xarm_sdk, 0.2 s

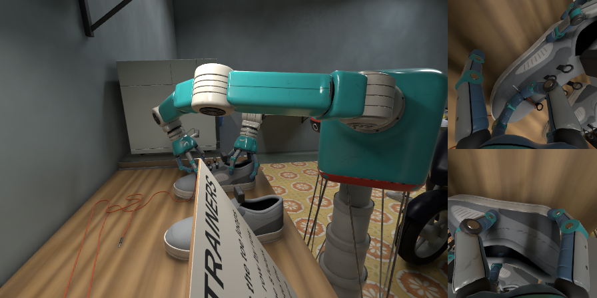R 370 172 53, 9 39 -92, -99 16 -3, 91, tips 0 -57 123, 59 0 124, 0 48 123, -54 0 123. L 500 241 69, -42 -12 -90, -67 -63 40, 0, tips 0 6 111, 78 0 120, 0 -7 111, -82 0 119. Base. Camera 100 817 364, 43 -85 -30, -89 -45 -3
right.set_servo_cartesian([369.8, 172.0, 53.4, -178.1, 23.4, -98.6])
right.set_gripper_position(617)
right.move_thumb(0.0, -57.1, 123.0)
right.move_index(58.7, 0.0, 123.5)
right.move_middle(0.0, 47.8, 123.3)
right.move_ring(-53.7, 0.0, 123.3)
left.set_servo_cartesian([499.8, 240.9, 69.4, 156.2, 10.3, -51.5])
left.set_gripper_position(0)
left.move_thumb(0.0, 5.9, 110.9)
left.move_index(78.3, 0.0, 120.5)
left.move_middle(0.0, -7.3, 111.2)
left.move_ring(-82.2, 0.0, 119.1)
base.move(0.0, 0.0, 0.0)

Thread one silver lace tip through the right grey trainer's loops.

right.set_servo_cartesian([369.9, 172.3, 52.6, -178.7, 23.7, -98.7])
right.set_gripper_position(516)
right.move_thumb(0.0, -19.1, 117.5)
right.move_index(11.7, -8.0, 114.6)
right.move_middle(0.0, 6.8, 111.2)
right.move_ring(-5.2, -7.0, 110.3)
left.set_servo_cartesian([503.0, 236.3, 68.9, 156.2, 10.3, -51.5])
left.move_thumb(0.0, -1.8, 104.9)
left.move_index(75.3, 0.0, 121.5)
left.move_middle(0.0, 5.8, 101.1)
left.move_ring(-81.8, 0.0, 119.3)
